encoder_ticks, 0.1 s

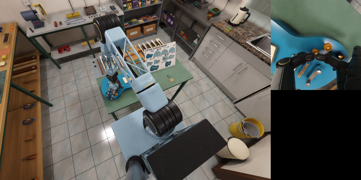R joints -5 64 3 110 -29 6 -82, 614 75 66, 0 0 -100, -45 89 0, 2, tips 0 -16 156, 30 120 161, 0 9 158, -30 119 162. Torso joints 817. Camera -2 172 1111, 43 -23 -87, -48 -88 0
1995,2778,2087,3300,1720,2120,1116,2,0,-16,156,30,120,161,0,9,158,-30,119,162,817

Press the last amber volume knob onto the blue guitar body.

1993,2784,2085,3297,1720,2117,1117,5,0,-16,158,30,125,157,0,13,160,-30,124,158,817
